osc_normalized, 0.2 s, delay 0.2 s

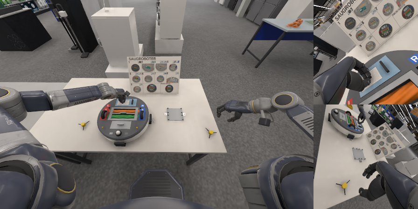R 409 -377 172, 0 0 -100, 65 76 0, 37, tips 15 21 124, 24 73 125, 6 73 125, -10 40 66, -22 39 60. L 589 244 98, -1 2 -100, -100 5 1, 2, tips 15 -36 124, 24 -54 125, 6 -53 125, -10 -43 55, -22 -42 51. Base. Head 0 52. Camera 108 -1 674, 61 0 -79, 0 -100 0

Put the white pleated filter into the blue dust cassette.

[-0.033, 0.018, -0.257, -0.001, 0.000, 0.087, 0.23, 0.000, 0.000, 0.000, 0.000, 0.000, 0.000, 0.000, 0.000, 0.000, 0.000, 0.000, 0.000, 0.000, 0.000, 0.000, -0.005, 0.013, 0.122, 0.000, 0.000, 0.000, 0.87, 0.001, -0.010, 0.001, 0.001, 0.005, -0.006, -0.001, 0.004, -0.005, 0.000, 0.000, 0.000, 0.000, 0.000, 0.000, 0.000, 0.000, 0.000, 0.000, 0.000]
